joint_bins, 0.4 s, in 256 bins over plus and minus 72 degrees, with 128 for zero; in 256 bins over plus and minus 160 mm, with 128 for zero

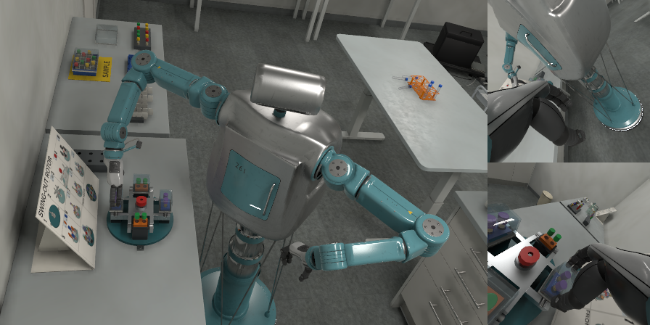R joints 76 93 -100 117 97 -31 -32, 352 -374 127, 0 -2 -100, 71 71 -1, 63, tips 15 8 124, 21 85 125, 4 86 125. L joints 55 89 -63 133 117 -69 -76, 241 275 203, 0 0 -100, 36 93 0, 53, tips 15 -13 124, 21 -81 125, 4 -81 125. Torso joints 404. Base. Camera 1151 488 1329, -68 -35 -64, -58 80 18

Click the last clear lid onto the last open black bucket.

143 152 132 142 119 114 156 130 128 133 128 128 123 129 128 124 128 128 128 128 128 128 128 128 141 128 128 128 128 128 128 128 128 128 128 128 128 128
